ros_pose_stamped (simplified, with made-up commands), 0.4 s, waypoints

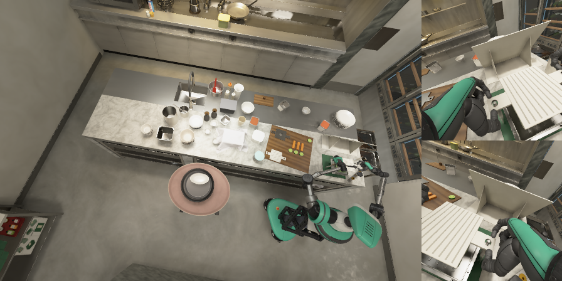R 633 -249 203, -6 36 -93, 99 16 -1, 16, tips 19 25 107, 21 67 108, 6 45 62, -10 43 56, -22 42 50. L 598 -37 213, 6 -36 -93, -99 -16 0, 16, tips 17 -24 108, 18 -66 108, 6 -45 63, -10 -43 56, -22 -42 51. Base. Camera -291 1142 1925, 37 8 -93, 32 -95 5
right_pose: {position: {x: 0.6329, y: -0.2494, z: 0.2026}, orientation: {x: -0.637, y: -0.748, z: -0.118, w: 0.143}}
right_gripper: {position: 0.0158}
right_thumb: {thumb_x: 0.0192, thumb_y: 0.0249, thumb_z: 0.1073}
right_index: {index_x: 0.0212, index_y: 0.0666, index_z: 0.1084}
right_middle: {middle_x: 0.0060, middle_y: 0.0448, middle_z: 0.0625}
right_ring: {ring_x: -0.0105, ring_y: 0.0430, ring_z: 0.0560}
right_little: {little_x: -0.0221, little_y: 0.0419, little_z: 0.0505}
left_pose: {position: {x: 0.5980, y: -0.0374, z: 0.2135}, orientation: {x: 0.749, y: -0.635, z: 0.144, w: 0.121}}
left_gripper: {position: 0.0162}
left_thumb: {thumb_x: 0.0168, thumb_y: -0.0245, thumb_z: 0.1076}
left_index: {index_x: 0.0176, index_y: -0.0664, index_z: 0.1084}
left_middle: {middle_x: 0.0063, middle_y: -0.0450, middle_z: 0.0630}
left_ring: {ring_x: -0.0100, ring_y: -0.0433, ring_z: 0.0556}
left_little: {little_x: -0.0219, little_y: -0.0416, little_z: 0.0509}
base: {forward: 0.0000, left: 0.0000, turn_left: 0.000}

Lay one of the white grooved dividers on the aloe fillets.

right_pose: {position: {x: 0.6320, y: -0.2496, z: 0.2034}, orientation: {x: -0.636, y: -0.749, z: -0.118, w: 0.142}}
right_gripper: {position: 0.0005}
right_thumb: {thumb_x: 0.0215, thumb_y: 0.0451, thumb_z: 0.0981}
right_index: {index_x: 0.0211, index_y: 0.0470, index_z: 0.0972}
right_middle: {middle_x: 0.0060, middle_y: 0.0448, middle_z: 0.0624}
right_ring: {ring_x: -0.0107, ring_y: 0.0433, ring_z: 0.0559}
right_little: {little_x: -0.0217, little_y: 0.0419, little_z: 0.0504}
left_pose: {position: {x: 0.5979, y: -0.0377, z: 0.2070}, orientation: {x: 0.749, y: -0.635, z: 0.145, w: 0.121}}
left_gripper: {position: 0.0009}
left_thumb: {thumb_x: 0.0194, thumb_y: -0.0455, thumb_z: 0.0978}
left_index: {index_x: 0.0213, index_y: -0.0470, index_z: 0.0976}
left_middle: {middle_x: 0.0063, middle_y: -0.0447, middle_z: 0.0635}
left_ring: {ring_x: -0.0102, ring_y: -0.0435, ring_z: 0.0554}
left_little: {little_x: -0.0215, little_y: -0.0416, little_z: 0.0509}
